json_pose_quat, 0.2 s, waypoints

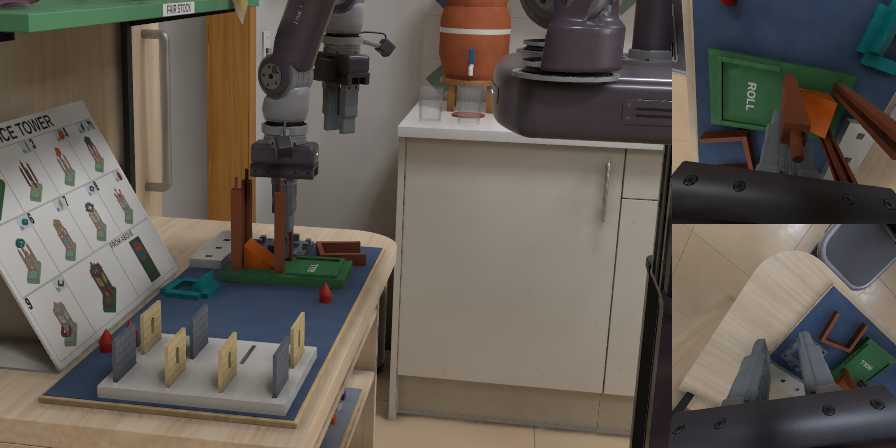R 421 -238 208, 1 0 -100, -76 65 -1, 32. L 455 20 94, 0 0 -100, 100 4 0, 3. Base. Camera 112 1452 467, 18 -95 -25, -98 -19 2
{"right": {"position": [0.421, -0.238, 0.208], "rotation": [0.004, -0.421, 0.907, -0.003], "gripper": 0.032}, "left": {"position": [0.455, 0.020, 0.094], "rotation": [0.002, -0.693, -0.721, -0.001], "gripper": 0.003}, "base": [0.000, 0.000, 0.000]}

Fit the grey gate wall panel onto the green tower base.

{"right": {"position": [0.420, -0.238, 0.208]}, "left": {"position": [0.455, 0.020, 0.090], "rotation": [0.000, -0.693, -0.721, -0.002], "gripper": 0.000}}
